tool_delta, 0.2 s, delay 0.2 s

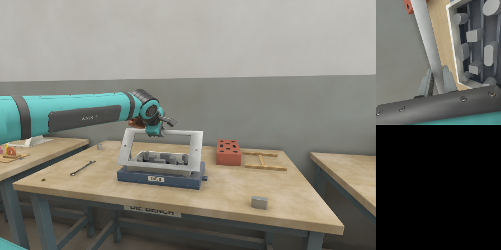R -115 205 790, 16 63 76, -13 77 -62, 20. Camera 408, 0 21 98, 100 1 0

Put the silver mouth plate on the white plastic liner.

R500503544464500500480
